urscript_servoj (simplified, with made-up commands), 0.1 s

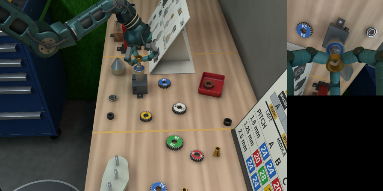R joints -9 27 77 -27 -75 -136, 583 33 139, 0 0 -100, -83 56 0, 23, tips 0 -20 135, 17 10 135, -17 10 135. Torso joints 841. Base. Camera 182 -833 858, 32 66 -68, 89 -46 -3
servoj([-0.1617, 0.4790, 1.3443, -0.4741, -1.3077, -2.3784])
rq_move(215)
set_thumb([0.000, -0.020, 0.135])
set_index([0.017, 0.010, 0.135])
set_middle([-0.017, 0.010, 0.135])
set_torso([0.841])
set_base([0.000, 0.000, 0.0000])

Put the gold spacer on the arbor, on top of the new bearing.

servoj([-0.1619, 0.4723, 1.2715, -0.4858, -1.2361, -2.3395])
rq_move(240)
set_thumb([0.000, -0.014, 0.132])
set_index([0.007, 0.004, 0.129])
set_middle([-0.007, 0.004, 0.129])
set_base([0.000, 0.000, 0.0002])
